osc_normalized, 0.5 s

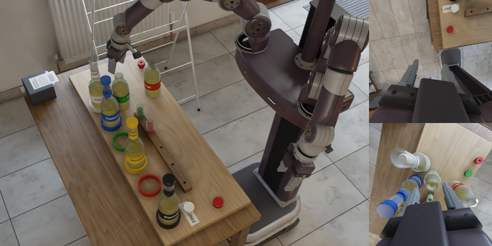R 527 -438 269, 12 -17 -98, -83 -56 0, 60. L 304 346 336, 19 -8 -98, -35 -94 1, 60. Base. Camera 986 795 1478, -35 -53 -77, -86 51 4

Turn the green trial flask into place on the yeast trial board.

[-0.020, 0.006, -0.147, 0.034, 0.016, -0.102, -0.28, 0.000, -0.003, 0.001, 0.000, 0.000, 0.000, -0.28, 0.000, 0.000, 0.000]
